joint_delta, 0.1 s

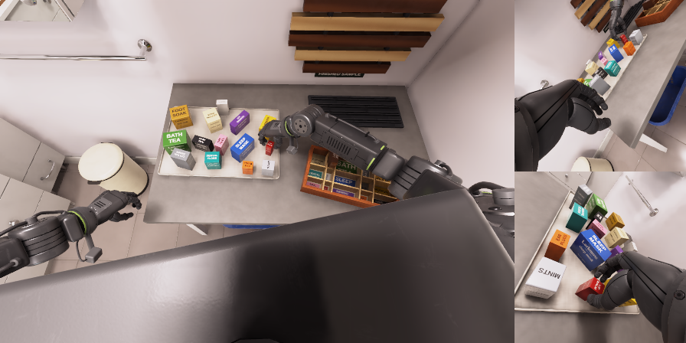R joints 24 35 -48 86 55 -45 -22, 492 -135 62, 0 0 -100, 63 78 0, 30, tips 12 18 104, 20 60 105, 5 61 105, -8 34 56, -18 32 50. L joints 4 88 -58 125 2 -12 57, 323 284 140, 8 -6 -99, -78 61 -10, 12, tips 13 -26 105, 20 -52 105, 6 -51 105, -9 -34 56, -18 -33 50. Torso joints 881. Base. Head -12 66. Camera 111 -11 728, 40 -8 -91, -20 -98 0

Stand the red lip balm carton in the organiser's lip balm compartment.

R500500500498501501499494t500504500i500496500m500497500r500500499l500500499 L500500500500500500500499t500500500i500500500m500500499r500500500l500500500 B500500500 E500500
